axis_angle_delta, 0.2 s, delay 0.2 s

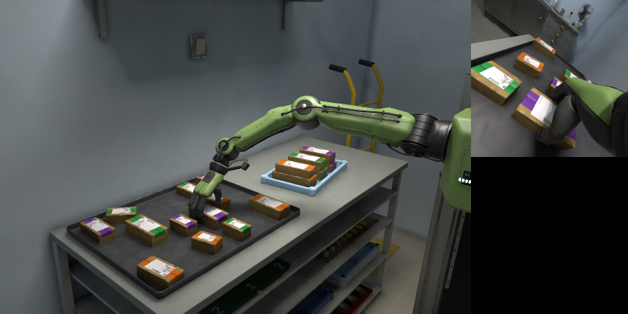R 409 -690 797, 0 -2 -100, 100 0 0, 59, tips 15 8 125, 21 82 126, 4 82 125, -12 81 122. Base. Camera 1275 177 1438, -71 -62 -34, -66 75 2

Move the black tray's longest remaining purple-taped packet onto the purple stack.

position: 0.0 0.0 0.9; rotation: 0.98 0.21 0.00 1.5; gripper: 4.2; thumb: 0.0 1.8 -0.2; index: 0.0 -1.0 -0.1; middle: 0.0 -0.6 -0.1; ring: 0.0 0.0 0.0
base: 0.0 0.0 0.0
